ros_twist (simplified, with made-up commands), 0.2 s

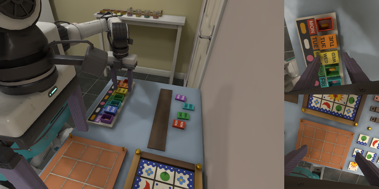R 318 -208 224, 0 0 -100, 0 -100 0, 128. L 309 246 53, 0 0 -100, 99 -11 0, 59. Base. Camera 474 -357 504, -9 78 -62, 99 14 3

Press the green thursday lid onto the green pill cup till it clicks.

right_twist: {linear: {x: 0.000, y: 0.000, z: 0.000}, angular: {x: 0.00, y: 0.00, z: 0.00}}
right_gripper: {position: 0.128}
left_twist: {linear: {x: 0.141, y: -0.043, z: 0.023}, angular: {x: 0.00, y: 0.00, z: 0.05}}
left_gripper: {position: 0.059}
cmd_vel: {linear: {x: 0.000, y: 0.000}, angular: {z: 0.00}}
